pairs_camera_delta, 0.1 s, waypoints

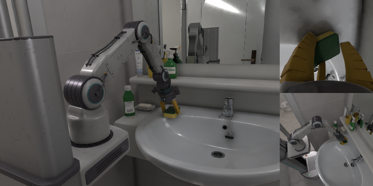R 182 94 1198, 33 75 58, 38 -67 64, 67. Camera 1308, -6 -96 -27

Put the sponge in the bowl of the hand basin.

position x=+0 y=+0 z=+0 rotation rx=+0.3 ry=+0.0 rz=+0.0 grip=-23
